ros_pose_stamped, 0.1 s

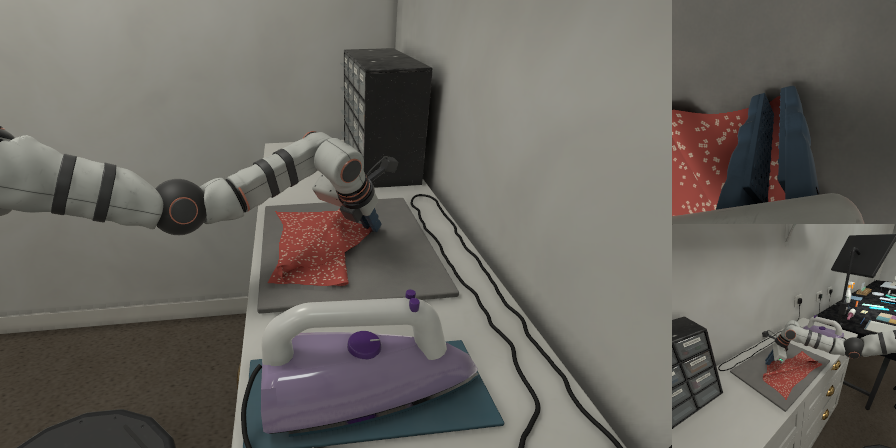R 627 -411 29, 56 2 -83, 1 -100 -1, 11. Camera -26 -838 459, 68 55 -48, 62 -78 -1
pose: {position: {x: 0.6274, y: -0.4106, z: 0.0290}, orientation: {x: -0.956, y: -0.002, z: -0.293, w: 0.008}}
gripper: {position: 0.0111}

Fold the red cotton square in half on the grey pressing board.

pose: {position: {x: 0.6269, y: -0.4040, z: 0.0260}, orientation: {x: -0.956, y: -0.002, z: -0.293, w: 0.010}}
gripper: {position: 0.0082}
